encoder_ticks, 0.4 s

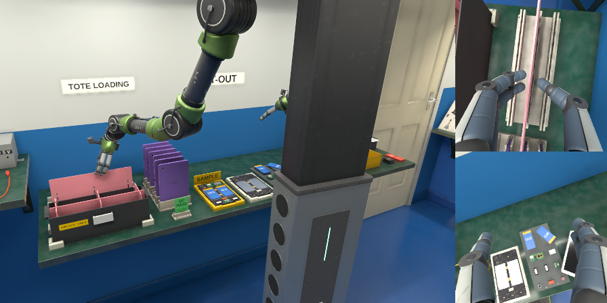R joints 15 -6 117 48 -79 73, 556 -242 1118, 65 -4 -76, -13 -99 -5, 126, tips 0 -75 146, 12 74 147, -12 74 147. L joints 31 21 63 -7 -42 151, 557 582 955, -14 41 -90, 99 14 -8, 17, tips 0 18 145, 12 -16 147, -12 -16 147. Torso joints 831. Base. Camera -760 558 1542, 86 -36 -37, -37 -93 3
2214,1977,3384,2596,1145,2881,126,0,-75,146,12,74,147,-12,74,147,2398,2288,2764,1971,1567,3762,17,0,18,145,12,-16,147,-12,-16,147,831,0,0,2048

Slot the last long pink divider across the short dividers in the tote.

2214,1977,3384,2596,1145,2881,126,0,-75,146,12,74,147,-12,74,147,2399,2292,2733,1969,1594,3766,17,0,18,146,12,-16,147,-12,-16,147,831,0,0,2048
